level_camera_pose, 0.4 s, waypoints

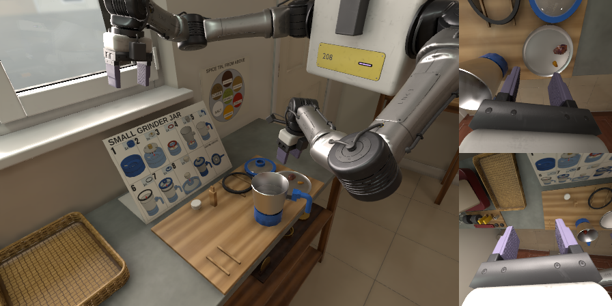R -253 185 640, -17 98 -12, 63 20 75, 66. L 184 481 739, -13 99 11, 83 4 56, 52. Base. Camera 645, -2 53 85, 100 3 0
R437546410483598488563520575066 L546620435487599511583504556052 B500500500

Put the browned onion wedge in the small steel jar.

R437546410483598488563520575065 L552626445496599513599502514052
